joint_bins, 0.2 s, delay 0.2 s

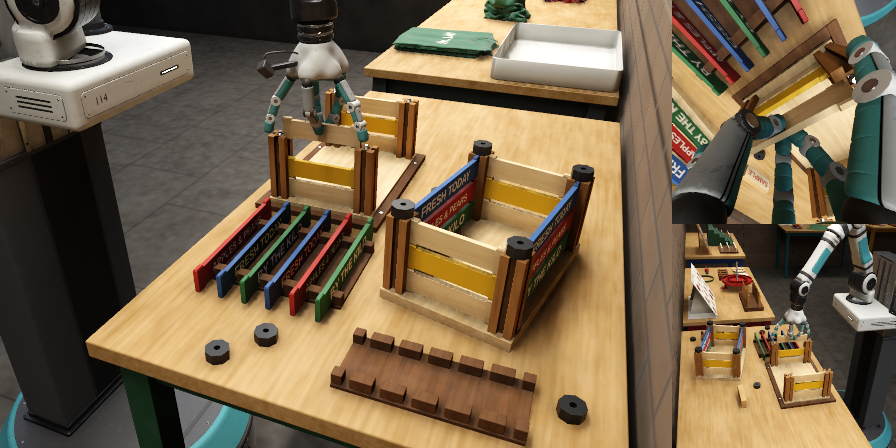R joints -21 17 125 -3 35 -67, 468 150 173, 6 -1 -100, -1 100 -1, 4, tips 0 -10 146, 89 -29 145, 6 8 146, -6 7 146, -89 -29 145. Torso joints 723. Base. Camera 866 -762 558, -32 80 -51, 93 38 0

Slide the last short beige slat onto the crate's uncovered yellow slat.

128 130 127 129 129 126 8 128 128 128 128 128 128 128 128 128 128 128 128 128 128 128 128 128 128 128
